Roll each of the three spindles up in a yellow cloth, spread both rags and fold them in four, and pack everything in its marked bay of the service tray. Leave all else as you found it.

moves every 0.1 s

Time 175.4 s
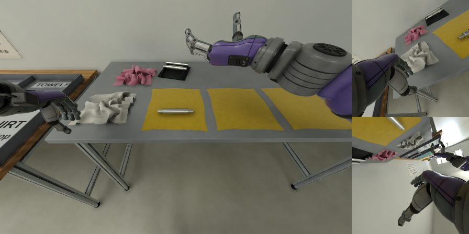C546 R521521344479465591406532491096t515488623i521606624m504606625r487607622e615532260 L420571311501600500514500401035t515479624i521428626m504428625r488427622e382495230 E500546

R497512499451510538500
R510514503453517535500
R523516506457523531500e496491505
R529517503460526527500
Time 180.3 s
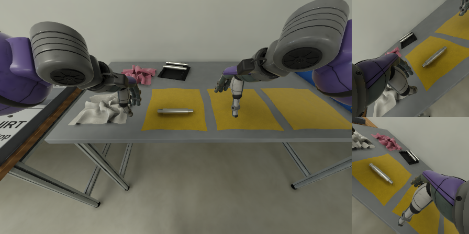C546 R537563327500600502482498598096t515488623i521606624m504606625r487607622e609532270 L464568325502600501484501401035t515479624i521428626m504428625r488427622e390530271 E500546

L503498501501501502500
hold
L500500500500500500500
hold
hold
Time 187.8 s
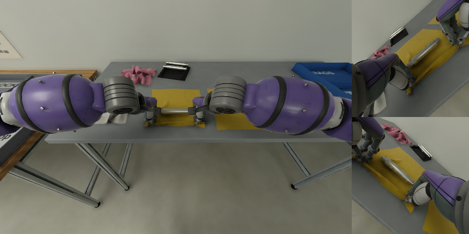C546 R519592333500600502482498598000t516540625i521550626m506548626r488547622e595546281 L475592332500600502483502401000t515461624i521451625m508451625r488453622e400542280 E500546

R501495502 L500495502
R500491504 L500490504
R500487505 L500487505
R500486506 L500487506
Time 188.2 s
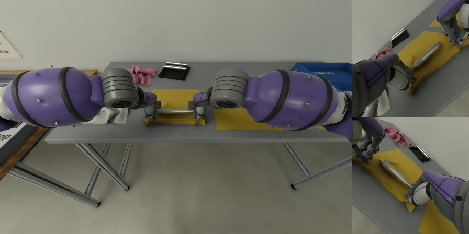C546 R519588334500600502482498598000t515540625i521550626m506548626r488547622e595544282 L475588334500600502483502401000t515460624i521451625m508451625r488453622e400540281 E500546

R500487507 L500488507
R500489509 L500489509
R500490512499500500500 L500490511499500500500
R500492513 L500492512e504492504
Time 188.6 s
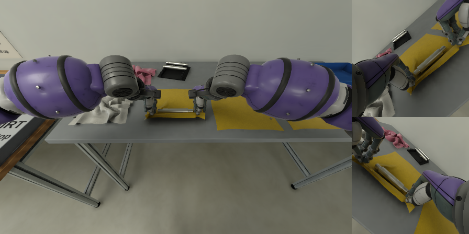C546 R519584338500600501482499598000t515540625i521550626m506548626r488547622e594542283 L476584337500600501483501401000t515460624i521451625m508451625r488453622e401538282 E500546

R500494512 L499493513
R500495510 L499495510
R500496507500500500500 L500497507499500500500
R500497504 L500498504
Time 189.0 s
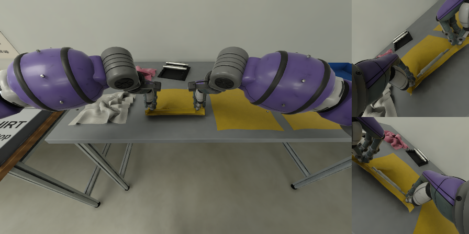C546 R519582342500600500482500598000t515540625i521550626m506548626r488547622e592541285 L475582342500600500483500401000t515460624i521451625m508451625r488453622e403536284 E500546

L500499502500500500500
hold
hold
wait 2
R501501503 L499501503
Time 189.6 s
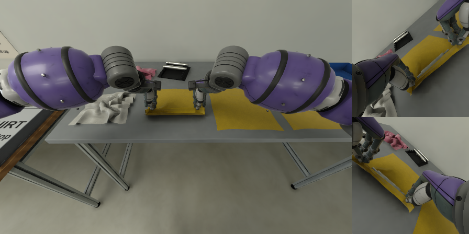C546 R519582342500600500482500598000t515540625i521550626m506548626r488547622e592541285 L475582342500600500483500401000t515460624i521451625m508451625r488453622e403536284 E500546

R501502506 L499501506
R501502510 L500502510
R501502512 L499502512
R501503513e495497504 L499503513
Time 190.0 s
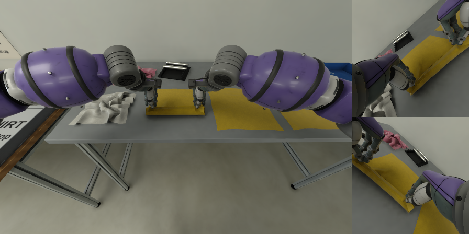C546 R519582346500600500482500598000t515540625i521550626m506548626r488547622e591541286 L475582346500600500483500401000t515460624i521451625m508451625r488453622e404536285 E500546

R500504513499500500500 L499504513
R501505513498500499500 L499506513499500501500
R500507513498500499500 L499507512497500501500
R500508512497500499500 L499508511497500501500
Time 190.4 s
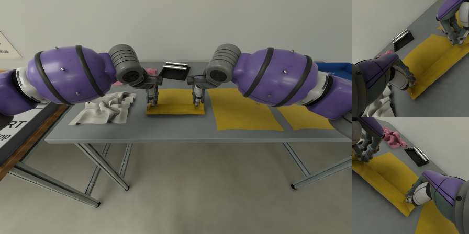C546 R519584351500600498482502598000t515540625i521550626m506548626r488547622e588541288 L475584351500600498483498401000t515460624i521451625m508451625r488453622e407537287 E500546

R501509510497500500500 L499509511497500500500
R501510509497500500500 L500511510497500500500
R501511508497500499500 L500511508497500501500
R500510507498500499500 L499509506498500501500
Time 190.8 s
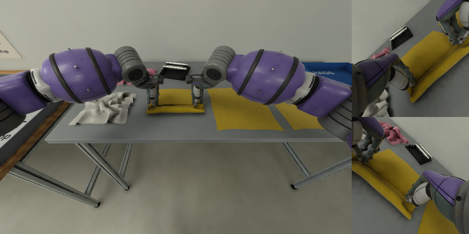C546 R519588355501600493482507598000t515540625i521550626m506548626r488547622e584542289 L475588355499600494483494402000t515460624i521451625m508451625r488453622e411539289 E500546

R500507505499500499500 L499507504498500501500
R501504502 L499504502
L499502501
R501501500
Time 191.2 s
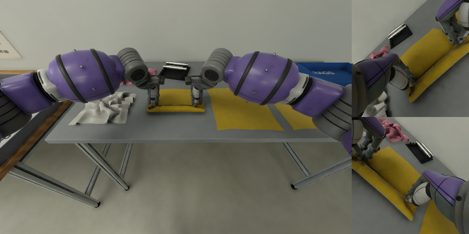C546 R519590356502600492482508598000t515540625i521550626m506548626r488547622e583543290 L475590356498600491483491402000t515460624i521451625m508451625r488453622e412539289 E500546

hold
hold
hold
hold
